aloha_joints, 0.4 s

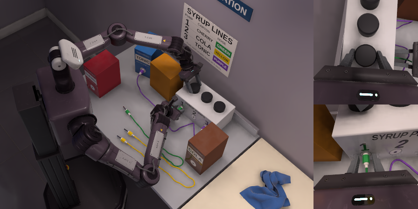R joints 49 38 -68 104 -26 -46 -98, 599 -28 60, 72 31 -62, 40 -92 -1, 34. L joints 99 11 -109 48 -53 30 -107, 701 13 150, 20 -46 -86, -92 -40 0, 60. Torso joints 698. Base. Camera 20 -1035 1704, 24 53 -81, 93 -38 2
[1.736, 0.189, -1.901, 0.840, -0.919, 0.530, -1.868, 0.54, 0.854, 0.665, -1.189, 1.810, -0.454, -0.805, -1.710, 0.31, 0.698, 0.000, 0.000, 0.000]

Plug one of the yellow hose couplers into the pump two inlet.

[1.738, 0.193, -1.898, 0.850, -0.925, 0.528, -1.863, 0.45, 0.852, 0.713, -1.144, 1.899, -0.542, -0.816, -1.652, 0.37, 0.698, 0.000, 0.000, 0.000]
